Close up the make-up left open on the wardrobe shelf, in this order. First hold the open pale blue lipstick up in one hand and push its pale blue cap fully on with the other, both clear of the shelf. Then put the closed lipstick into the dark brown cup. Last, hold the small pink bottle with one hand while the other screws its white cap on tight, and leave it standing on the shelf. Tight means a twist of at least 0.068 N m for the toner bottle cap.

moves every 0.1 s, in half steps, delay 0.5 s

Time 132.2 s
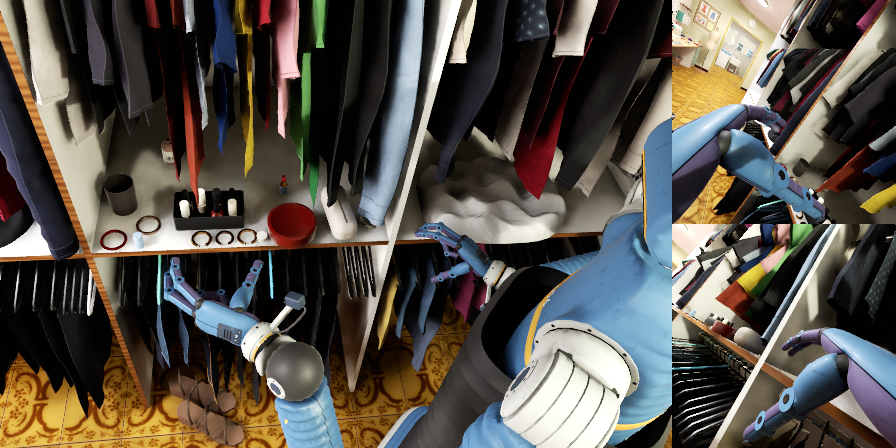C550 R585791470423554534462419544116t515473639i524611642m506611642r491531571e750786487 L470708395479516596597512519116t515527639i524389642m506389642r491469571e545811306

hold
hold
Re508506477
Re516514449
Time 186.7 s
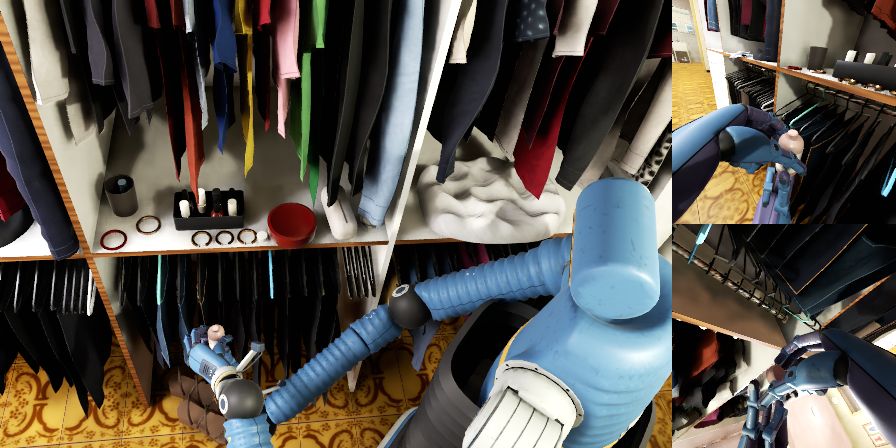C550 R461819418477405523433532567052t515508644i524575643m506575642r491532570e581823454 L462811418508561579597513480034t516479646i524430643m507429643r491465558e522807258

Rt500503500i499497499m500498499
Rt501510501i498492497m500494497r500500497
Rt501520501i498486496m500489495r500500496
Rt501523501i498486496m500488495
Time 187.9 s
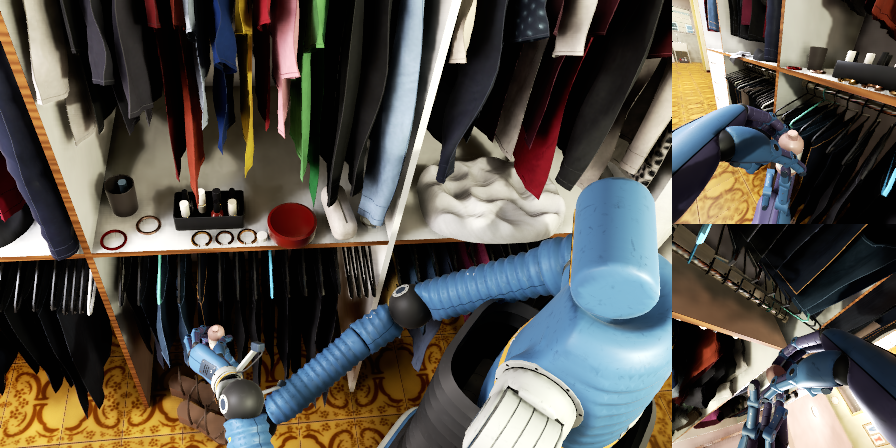C550 R461819418477405523433532567033t514518645i525567643m506567642r491533563e581823454 L462811418508561579597513480034t515479646i524431643m507429643r491465558e522807258

hold
Lt500499500i500499499m500500499
Rr500501499 Lt500500501m500499499
Lt500505500i500496499m500495499r500500501
Lt500512498i499492499m500493499r500502506
Lt500513497i500495500m500496500r500502506
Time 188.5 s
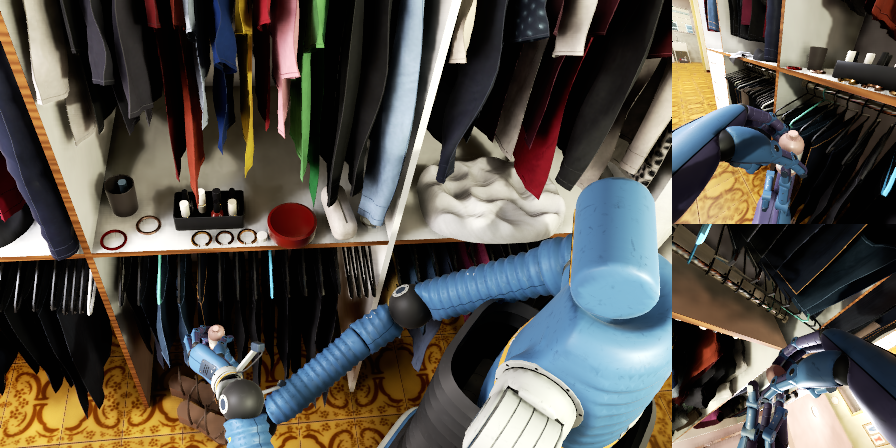C550 R461819418477405523433532567034t514518645i524567643m506567642r491534559e581823454 L462811418508561579597513480038t515482646i524429643m507428643r491465558e522807258

Lt500507498m499500500r500502507
L503496495i500501500r500502506
L501492489r500502506
L497486478
L494482466499500502500e497454461
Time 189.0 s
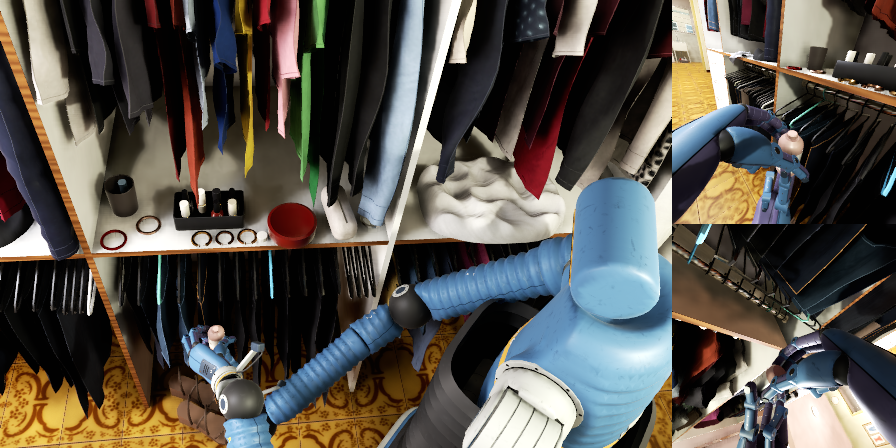C550 R461819418477405523433532567034t514518645i524567643m506567642r491535557e581823454 L462811418508561579597513480053t515490645i524422642m507421642r491466561e522807258

L495472464495504506500t500497500i500503500m500503500r500500501e486432454
Rt503522500 L500458471490510509500t500495500i500505500m500505500e471412459
L500496500500500500500t500495500i500505500m500505500
R503496497 Lt500498500i500501500m500501500
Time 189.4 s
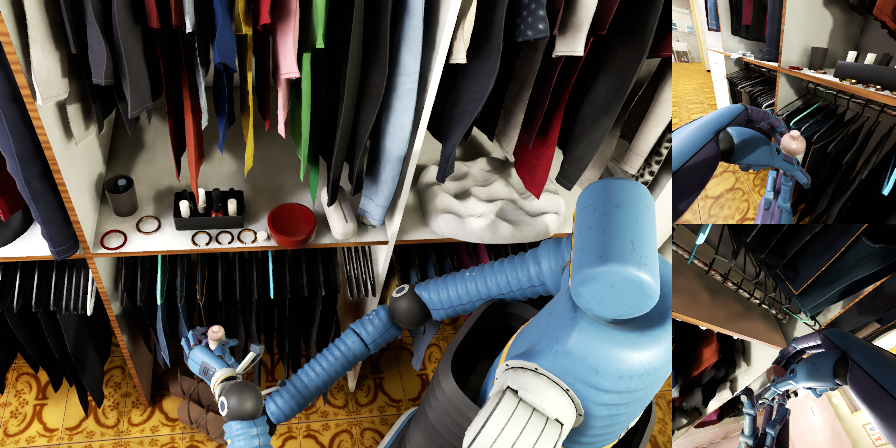C550 R461819418477405523433532567034t514518645i524567643m506567642r491535557e581823454 L462811416509561579597513480057t515494644i524423642m506422642r491469569e523806257

Lt500496501i500502500m500502500r500499498
R502496501 Lt500496501i500502500m500503500r500500496
Lr500500496
L504496499t499505499i500498500m500498500r500500502
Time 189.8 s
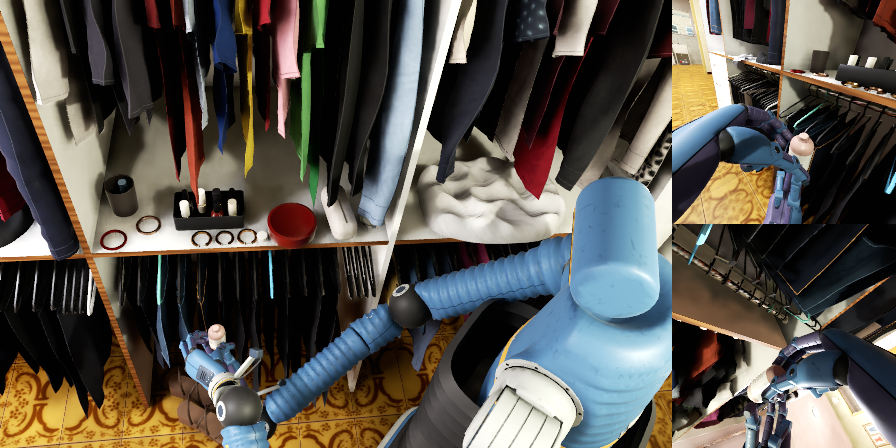C550 R461819418477405523433532567034t515518645i524567643m506567642r491535557e581823454 L461809413508562578597514479048t515490644i524426642m506426642r491469571e522800253

Lt499509498i500494500m500493500
Lt500510498i500493500m500492500r500500503
Rt501522499m499487495 Lt500506499
L502496499
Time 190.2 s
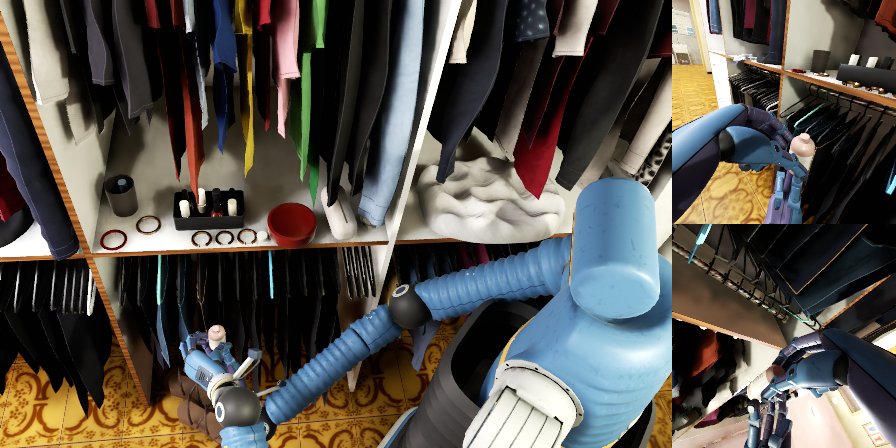C550 R461819418477405523433532567034t515518646i524567643m506567642r491535557e581823454 L461809412508562578597514479040t515485645i524429642m506430642r491469567e522800252

hold
L502496501
L500490508494500495500t500501500
L498484515485500492500
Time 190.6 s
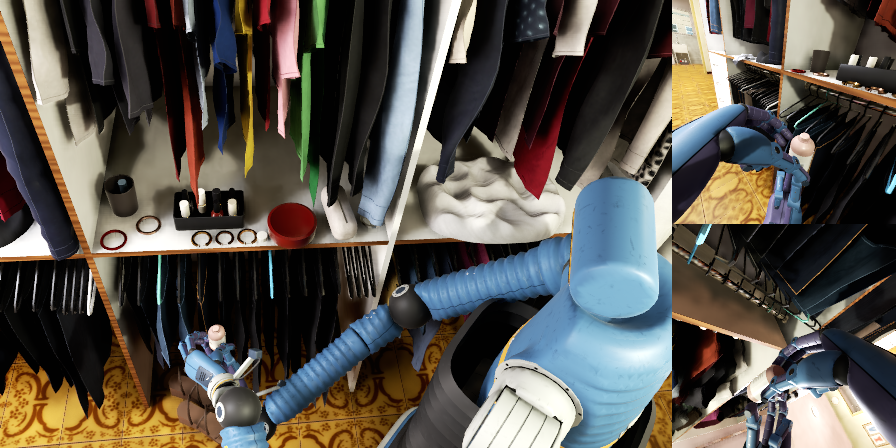C550 R461819418477405523433532567034t515518646i524567643m506567642r491535557e581823454 L461809412508562578597514479055t515493644i524423642m506423642r491468570e522800252

L498470528475504487500e443486547
L503458539470506484500e439508575
R502496501t500522500i498485496 L514442546469512488500e435506582
L523432547474516495500t500499500i500501500m500501500
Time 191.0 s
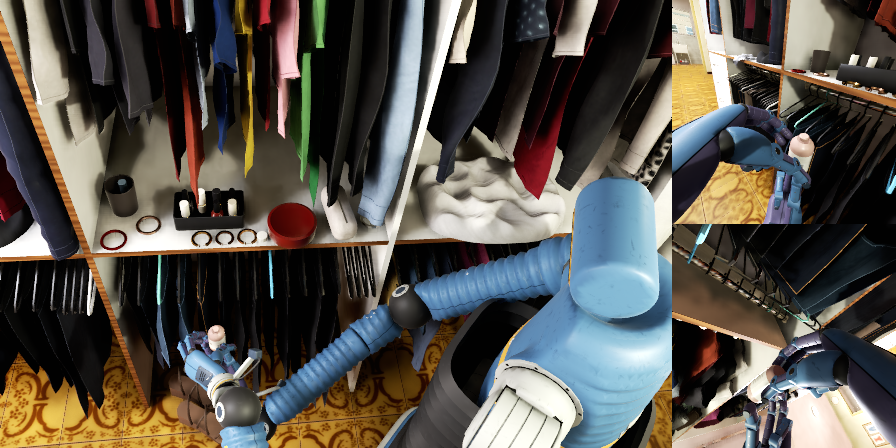C550 R461819417477405523433532567034t515518645i524567643m505567642r491535557e581823454 L461809412508562578597513479058t515495643i524422642m506422642r491468570e522800252

L526428551485524511500t500496500i500504500m500505500
L525436553495530526500t500495500i500505500
L522444558508536539500t500495500i500505500m500505500
L521448561514540546500t500498500i500501500m500501500
